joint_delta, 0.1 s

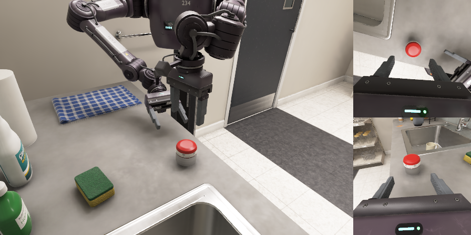R joints 89 23 -127 101 16 -39 -83, 582 78 71, 75 55 -36, 60 -80 0, 86. L joints 86 -2 12 8 -73 -103 -140, 683 144 171, 0 1 -100, -56 -83 -1, 81. Torso joints 775. Camera 1186 221 471, -83 -17 -52, -22 98 2

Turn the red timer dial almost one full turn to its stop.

R500500500500500501500500 L501500502498493499507500
